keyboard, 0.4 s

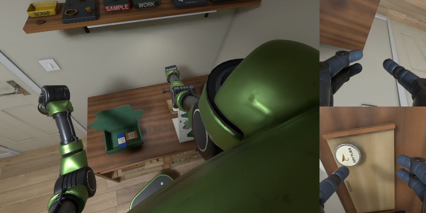R 116 884 635, 10 99 6, -22 -4 97, 71, tips 0 -44 145, 12 43 147, -12 44 147. L -501 643 379, -18 92 36, -89 0 -46, 30, tips 0 24 145, 12 -23 146, -12 -23 146. Base. Head -41 57. Camera 1772, 0 84 54, 100 0 0

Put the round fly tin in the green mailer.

R> d2 L> d3 r1 B 4 4 -0.6
